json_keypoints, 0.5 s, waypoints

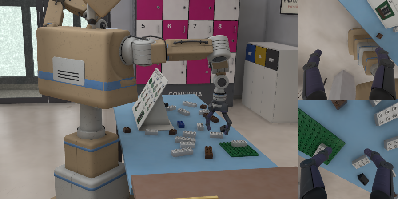R 406 -429 71, 0 0 -100, 12 99 0, 77, tips 0 -47 146, 0 47 147. L 307 238 296, 0 0 -100, 0 -100 0, 126, tips 0 75 146, 0 -74 147. Base. Camera -1109 -1145 629, 78 58 -24, 60 -80 1
{"right": {"points": [405.1, -429.6, 190.9, 399.7, -477.6, 70.8, 411.3, -381.0, 71.1], "thumb": [0.0, -47.2, 146.2], "index": [0.0, 46.6, 146.5]}, "left": {"points": [306.3, 237.5, 416.5, 306.6, 164.5, 296.4, 306.5, 310.6, 296.5], "thumb": [0.0, 74.6, 146.0], "index": [0.0, -74.0, 146.6]}, "base": [0.0, 0.0, 0.000]}

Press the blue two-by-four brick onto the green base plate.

{"right": {"points": [397.7, -403.7, 191.5, 419.8, -446.2, 71.3, 375.5, -360.1, 71.7], "index": [0.0, 47.2, 147.0]}, "left": {"points": [306.4, 237.7, 416.4, 306.7, 164.7, 296.4, 306.7, 310.8, 296.5]}, "base": [0.1, -0.1, 0.000]}
